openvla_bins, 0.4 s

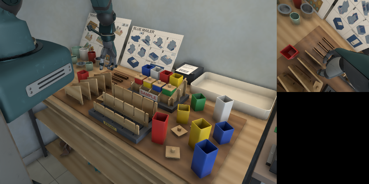R -170 -115 935, -39 92 1, 51 20 84, 15, tips 15 38 124, 23 68 101, 3 70 107. Base. Camera 498, 0 -86 -51

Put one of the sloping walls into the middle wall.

128 142 137 128 128 128 42 128 128 128 128 128 128 128 128 128 128 128 128
